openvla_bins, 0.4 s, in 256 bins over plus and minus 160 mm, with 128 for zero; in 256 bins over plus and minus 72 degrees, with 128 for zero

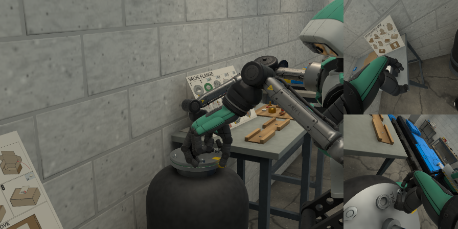R 176 144 1549, 4 96 26, 98 -8 18, 15, tips 17 26 107, 17 68 108, 7 44 74, -10 41 66, -21 39 59. L 84 103 908, 4 96 26, 98 1 -19, 44, tips 15 -17 125, 24 -76 125, 6 -77 125, -10 -40 66, -22 -39 60. Base. Camera 567, -3 -97 -26

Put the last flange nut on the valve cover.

127 91 117 128 127 128 38 128 128 128 128 128 128 128 128 128 128 128 128 128 128 128 128 128 128 128 128 128 117 128 128 128 128 128 128 128 128 128 128 128 128 128 128 128 128 128 128
